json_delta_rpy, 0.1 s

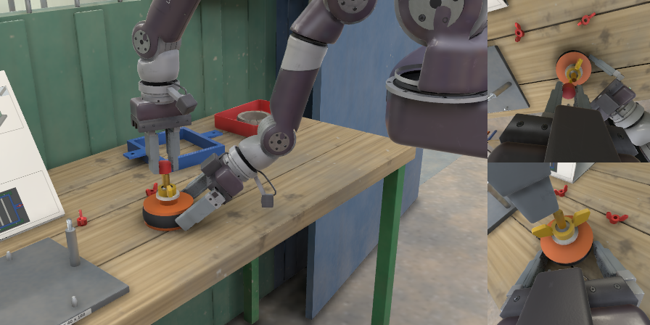R 510 124 821, 64 45 -63, 57 -82 0, 92. L 529 156 921, 1 2 -100, -55 -84 -2, 26. Base. Camera -71 905 1312, 46 -80 -38, -87 -50 -1

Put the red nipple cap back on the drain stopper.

{"right": {"grip": 0.84}, "left": {"position": {"x": 1.0, "y": -4.2, "z": -0.1}, "rotation": {"roll": -0.1, "pitch": -0.2, "yaw": 1.4}, "grip": 0.01}}
